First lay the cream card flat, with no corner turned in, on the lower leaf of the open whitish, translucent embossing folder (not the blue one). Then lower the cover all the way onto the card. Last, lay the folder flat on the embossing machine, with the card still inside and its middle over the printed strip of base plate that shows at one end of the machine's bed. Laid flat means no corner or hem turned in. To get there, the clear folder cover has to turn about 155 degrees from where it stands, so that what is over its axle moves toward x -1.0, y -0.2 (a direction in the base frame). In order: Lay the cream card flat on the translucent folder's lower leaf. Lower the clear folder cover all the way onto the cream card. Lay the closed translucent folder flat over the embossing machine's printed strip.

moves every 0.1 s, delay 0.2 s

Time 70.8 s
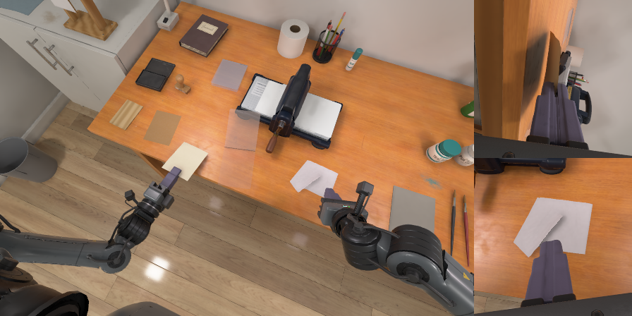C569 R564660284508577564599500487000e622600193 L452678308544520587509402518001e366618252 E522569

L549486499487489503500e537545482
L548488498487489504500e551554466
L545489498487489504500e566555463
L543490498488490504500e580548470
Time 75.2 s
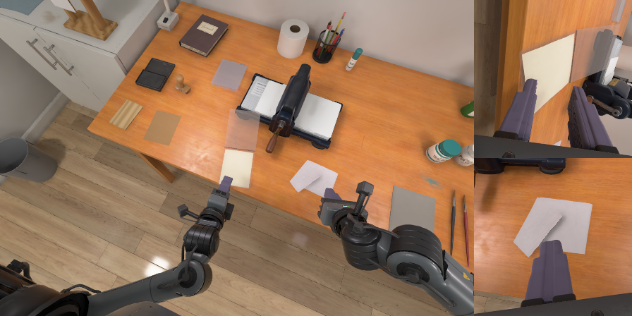C569 R564660284508577564599500487000e622600193 L491676296527554580523416549035e404645214 E522569

L492493520504518503500
L496496526504517503500
R498500501 L498498529504517503500
R488502503500498500500 L498499531504518504500
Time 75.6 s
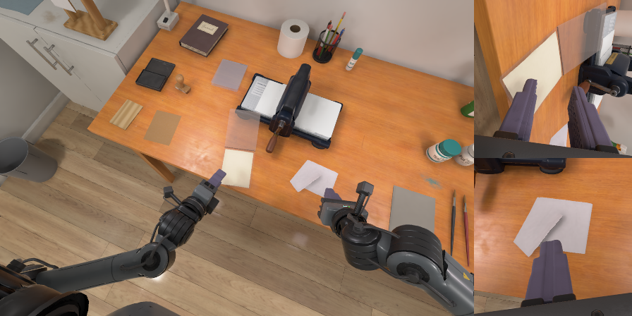C569 R564660284508577564599500487000e622600193 L486672301545551573539415535035e381636230 E522569

R476504507500495500500 L497498531504518504500
R463507510500493500500 L496498531504518503500
R457508512500492500500 L497499530504518503500
R453508512500492500500 L497499530504518503500
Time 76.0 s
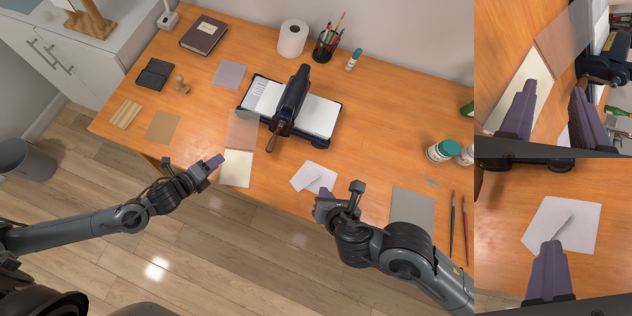C569 R559661286506577564600500490000e621603197 L485671315560550563551416518035e370623250 E522569

R453508513500492500500 L497499530504518503500
R452508513500491500500 L497499529503518504500
R452508513500491500500 L497499529503517504500
R453508512500491500500 L497499529504517503500
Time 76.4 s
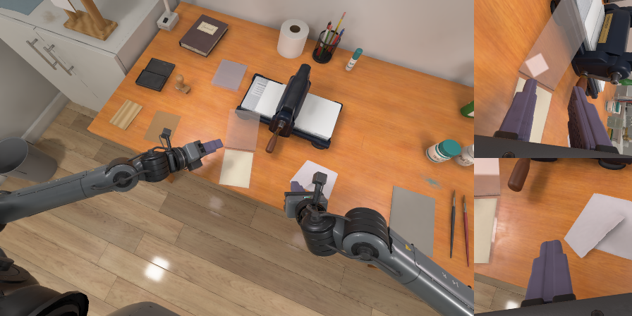C569 R539664291498577564600500502000e612612210 L484671328573549548557418497035e368614263 E522569

R453509512500492500500 L499501529504518503500
R455512511500493500500 L504505528504517504500
R459516509500494500500 L509508527504516503500
R465520506 L513510522503514503500
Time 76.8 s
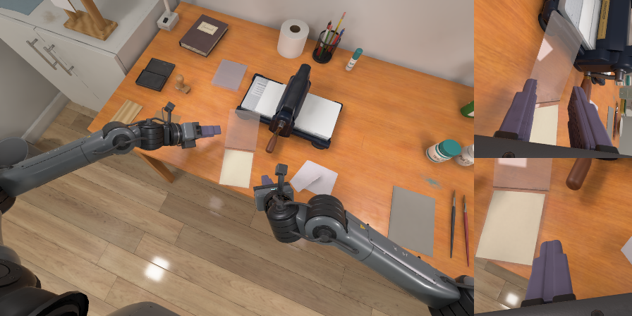C569 R516669298489577563599500517000e597619226 L483671342581551528558422475035e375612276 E522569

R470522505 L515511518502512503500
R477520503 L514511517502510502500
R484515502 L512509515502508502500
R492508501 L507505508501505501500
